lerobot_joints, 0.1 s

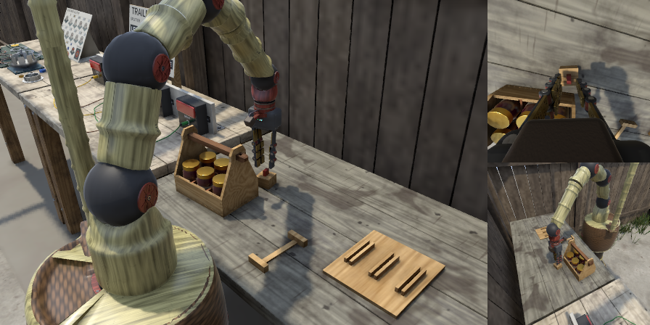R joints -42 25 33 77 0 45 6, 499 425 90, -1 0 -100, 58 -82 0, 32. Torso joints 269. Camera 14 -703 767, 30 82 -49, 93 -37 -5
{"j1.pos": -42.0, "j2.pos": 25.2, "j3.pos": 32.9, "j4.pos": 77.1, "j5.pos": 0.5, "j6.pos": 44.9, "j7.pos": 6.5, "grip.pos": 24, "t1.pos": 269.0}

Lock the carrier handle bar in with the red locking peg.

{"j1.pos": -42.0, "j2.pos": 25.4, "j3.pos": 33.0, "j4.pos": 77.0, "j5.pos": 0.5, "j6.pos": 44.6, "j7.pos": 6.5, "grip.pos": 24, "t1.pos": 269.0}
